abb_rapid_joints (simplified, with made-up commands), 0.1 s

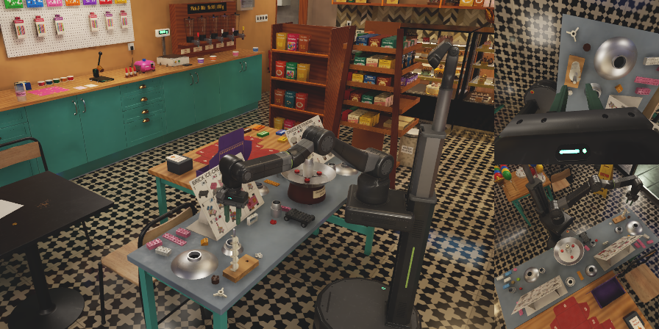R joints -52 70 19 0 91 148, 570 553 261, 0 0 -100, 99 -10 0, 34. Torso joints 531. Base. Camera 130 1826 1093, 26 -87 -41, -96 -29 0
MoveAbsJ [-52.3,69.6,19.0,0.0,91.4,148.1], v10, fine, tool0;
g_MoveTo 33.8;
Set_torso [531.1];
Set_base [0.0,0.0,0.0];

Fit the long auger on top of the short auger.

MoveAbsJ [-52.3,69.7,19.5,0.0,90.9,148.1], v20, fine, tool0;
Set_base [0.1,0.0,0.0];
